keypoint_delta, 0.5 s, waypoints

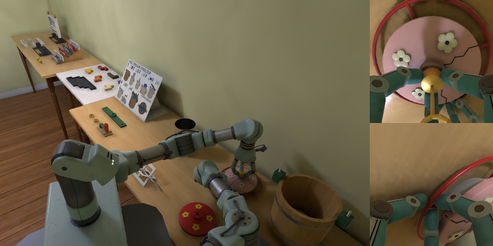R 200 848 733, 45 82 36, 64 -57 51, 11, tips 0 -14 146, 11 7 146, -12 7 146. L 273 791 793, 0 100 0, 74 0 -67, 22, tips 0 21 145, 17 -9 145, -15 -9 145. Base. Camera 869, 1 56 83, 100 -2 0

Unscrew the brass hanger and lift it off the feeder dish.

R500500500507493506493506494t500505498i495496497m506496497 L500500500496499527504499473t500489495i483506492m511510493 B500500500
